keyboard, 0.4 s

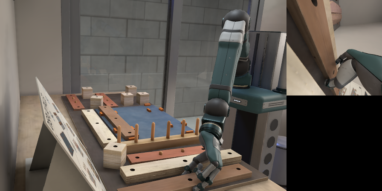R 151 388 641, -65 73 -21, 30 0 -95, 33, tips 15 13 124, 15 79 125, 6 44 72. Base. Camera 414, 1 24 97, 100 -5 0

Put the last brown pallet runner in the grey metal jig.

> r39 w5 x15 thumb 0 3 -1 index -1 -4 -1 middle 0 0 -3
